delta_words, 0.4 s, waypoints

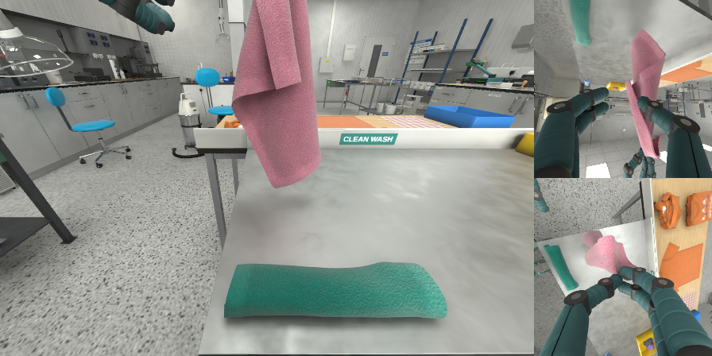R 27 -191 348, 0 94 34, 16 -33 93, 0, tips 0 -9 145, 12 4 147, -12 -1 145. L -106 -49 228, 80 53 29, -33 -2 94, 39, tips 0 29 146, 12 -28 146, -12 -28 146. Base. Head 0 30. Camera 1063, 0 50 87, 100 0 0

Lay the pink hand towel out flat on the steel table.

R right 1 away 1 cw 7 tipleft 3t500507497i500492497m500498499 L right 3 up 5 near 3 tipnear 1 ccw 2 tipright 1t500501499i500500500m500500500 B500500500
